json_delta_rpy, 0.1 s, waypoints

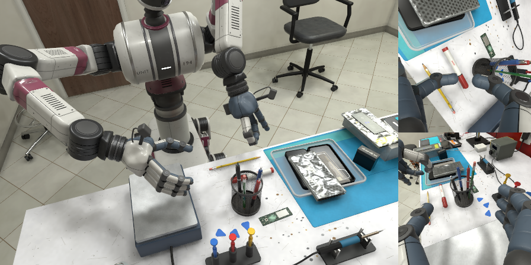R 699 -43 181, 27 87 -41, 95 -30 -1, 101, tips 0 -60 145, 23 58 147, 0 58 147, -23 58 147. L 629 177 125, 54 16 -83, 76 -51 40, 19, tips 0 20 129, 23 -98 134, 0 -17 130, -23 -98 134. Camera 1143 -87 670, -74 15 -66, 26 96 -8

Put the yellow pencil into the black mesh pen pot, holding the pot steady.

{"right": {"position": {"x": 21.1, "y": 21.4, "z": -22.0}, "rotation": {"roll": -1.8, "pitch": 0.1, "yaw": -2.0}, "thumb": {"thumb_x": 0.0, "thumb_y": -0.1, "thumb_z": -0.1}, "index": {"index_x": 0.0, "index_y": -0.4, "index_z": 0.7}, "middle": {"middle_x": 0.0, "middle_y": -0.4, "middle_z": 0.7}, "ring": {"ring_x": 0.0, "ring_y": -0.4, "ring_z": 0.7}}, "left": {"position": {"x": -25.7, "y": -32.6, "z": -18.1}, "rotation": {"roll": -3.6, "pitch": 10.0, "yaw": 9.1}, "thumb": {"thumb_x": 0.0, "thumb_y": -0.3, "thumb_z": 0.1}, "index": {"index_x": 0.0, "index_y": -3.9, "index_z": -3.7}, "middle": {"middle_x": 0.0, "middle_y": -0.9, "middle_z": 0.4}, "ring": {"ring_x": 0.0, "ring_y": -3.9, "ring_z": -3.7}}}
